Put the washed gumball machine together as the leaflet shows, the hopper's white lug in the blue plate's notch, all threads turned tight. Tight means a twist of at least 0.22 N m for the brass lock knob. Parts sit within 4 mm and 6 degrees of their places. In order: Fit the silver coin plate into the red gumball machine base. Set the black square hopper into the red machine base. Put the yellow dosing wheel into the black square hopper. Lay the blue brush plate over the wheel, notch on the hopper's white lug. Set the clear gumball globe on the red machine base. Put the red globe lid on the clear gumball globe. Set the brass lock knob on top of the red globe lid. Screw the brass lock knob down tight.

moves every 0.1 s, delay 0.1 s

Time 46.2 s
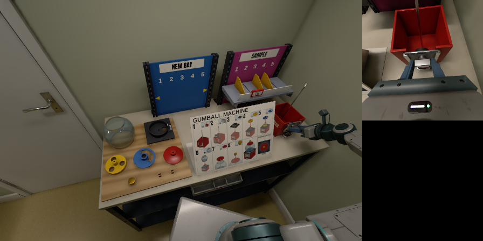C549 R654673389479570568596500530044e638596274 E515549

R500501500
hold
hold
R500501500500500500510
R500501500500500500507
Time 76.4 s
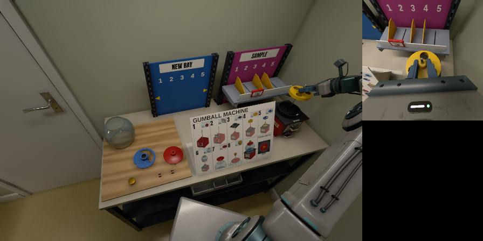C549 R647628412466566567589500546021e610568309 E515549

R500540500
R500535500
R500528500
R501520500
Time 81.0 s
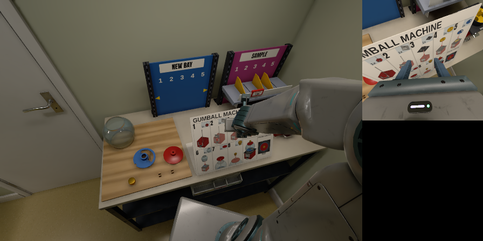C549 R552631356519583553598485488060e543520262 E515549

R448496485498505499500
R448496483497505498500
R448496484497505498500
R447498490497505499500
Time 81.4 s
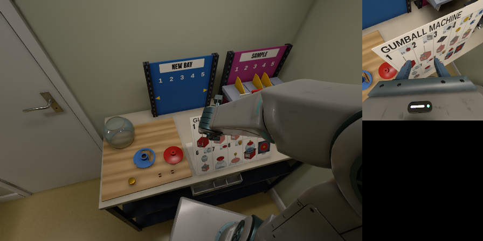C549 R531629349525584549597482482060e541520262 E515549

R446501495497505499500
R446505498497505498500
R446509499497506498500
R447513499500507499500
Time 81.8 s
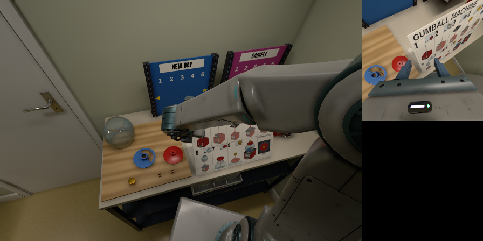C549 R508630346531585543594478475060e545525287 E515549

R449518500503507500500
R450522500507507501500
R452526500509507502500
R455530500510507502500
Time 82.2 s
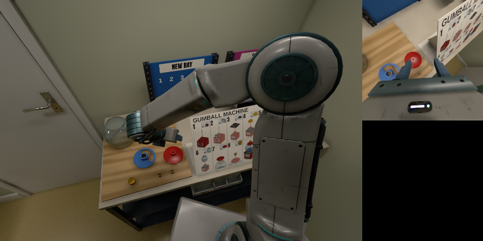C549 R487638346536582545591480464060e531536307 E515549

R457533500511507502500
R459536500510507502500
R460537500510507502500
R462537500510507501500
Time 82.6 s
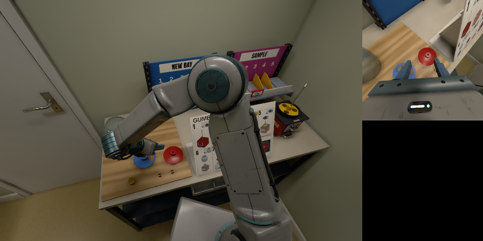C549 R470652346539576552587488452060e511551316 E515549

R463536500510506501500
R467533499508506502500
R472528499507505502500
R478521500506504501500
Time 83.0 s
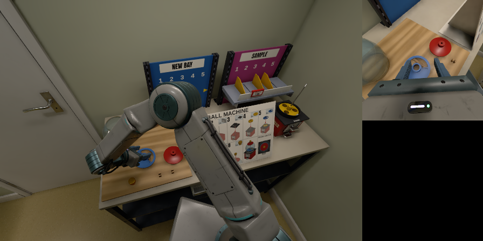C549 R455667346543570558582496443060e493567318 E515549

R484515500504502501500
R492508500502501501500
R498502500
hold
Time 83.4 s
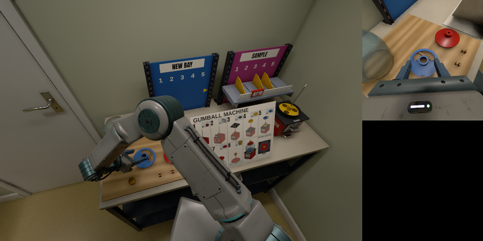C549 R449672345544567560580500441060e488572317 E515549

hold
R503507503500500500494
R506515506
R508520509
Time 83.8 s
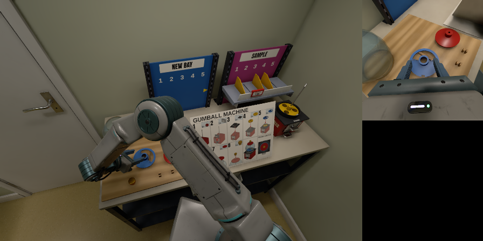C549 R450674346544567560580500441054e487574318 E515549

R507518508
R507515507
R506512507
R505510506
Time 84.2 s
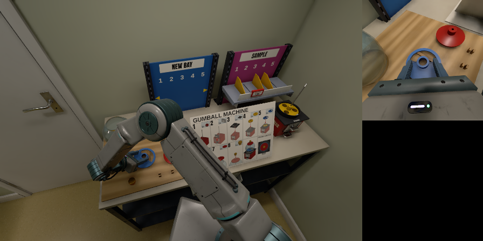C549 R453681350544567560580500441054e487578320 E515549

R504508505
R503505503
hold
hold
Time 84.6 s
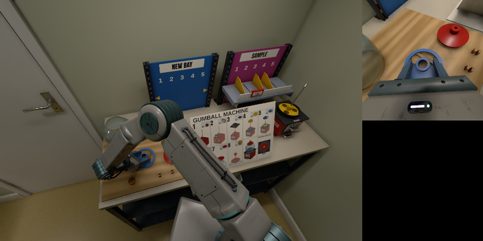C549 R454684351544567560580500441054e487579321 E515549

R500500500500500500460
R500500500500500500460
R500500500500500500463
hold
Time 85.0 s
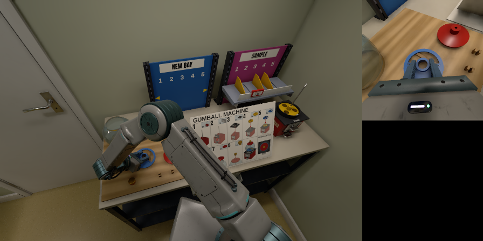C549 R454684351544567560580500441035e487579321 E515549

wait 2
R500489500
R501479501
R504470504500499500500
R510467508500497500500
